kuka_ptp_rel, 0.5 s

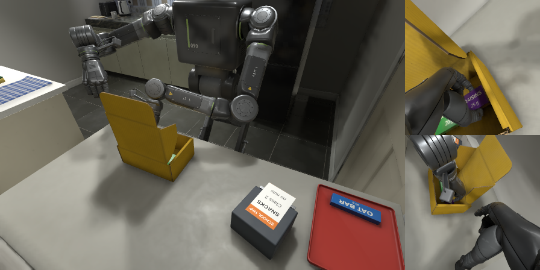R joints 53 59 -43 115 82 -73 -6, 431 -211 180, 0 0 -100, 61 79 0, 71, tips 15 -12 123, 15 106 124, 7 44 74, -10 40 66, -22 39 60. L joints 46 7 -65 95 10 -94 67, 463 -40 27, -1 0 -100, -100 -4 1, 24, tips 15 -19 124, 15 -71 125, 6 -45 62, -10 -43 56, -22 -41 51. Torso joints 346. Base. Camera 860 433 537, -68 -39 -62, -48 88 -3

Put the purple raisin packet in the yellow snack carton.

R: GRIP(71.2)
L: PTP_REL {A1 -0.49, A2 0.11, A3 -0.23, A4 -0.56, A5 -0.41, A6 0.89, A7 0.11}
L: GRIP(9.5)
L: SET_thumb({thumb_x -1.4, thumb_y 10.2, thumb_z 1.8})
L: SET_index({index_x -1.3, index_y -10.1, index_z 2.1})
